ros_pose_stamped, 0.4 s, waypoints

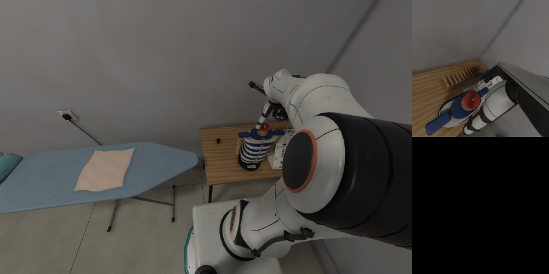R 507 -251 417, 2 4 -100, 50 -87 -3, 136, tips 21 -16 175, 34 147 178, 9 148 178, -14 58 93, -30 56 84. Base. Camera 17 146 921, 64 -8 -76, -13 -99 0
pose: {position: {x: 0.5070, y: -0.2506, z: 0.4167}, orientation: {x: -0.966, y: -0.257, z: -0.016, w: 0.018}}
gripper: {position: 0.1363}
thumb: {thumb_x: 0.0214, thumb_y: -0.0157, thumb_z: 0.1752}
index: {index_x: 0.0337, index_y: 0.1469, index_z: 0.1777}
middle: {middle_x: 0.0089, middle_y: 0.1478, middle_z: 0.1781}
ring: {ring_x: -0.0139, ring_y: 0.0576, ring_z: 0.0933}
little: {little_x: -0.0299, little_y: 0.0556, little_z: 0.0845}
base: {forward: 0.0000, left: 0.0000, turn_left: 0.000}

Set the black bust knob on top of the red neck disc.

pose: {position: {x: 0.5199, y: -0.2442, z: 0.4227}, orientation: {x: -0.959, y: -0.282, z: -0.009, w: 0.019}}
gripper: {position: 0.1283}
thumb: {thumb_x: 0.0214, thumb_y: -0.0043, thumb_z: 0.1761}
index: {index_x: 0.0338, index_y: 0.1403, index_z: 0.1777}
middle: {middle_x: 0.0089, middle_y: 0.1421, middle_z: 0.1780}
ring: {ring_x: -0.0140, ring_y: 0.0576, ring_z: 0.0929}
little: {little_x: -0.0302, little_y: 0.0553, little_z: 0.0836}
base: {forward: 0.0001, left: 0.0001, turn_left: 0.000}
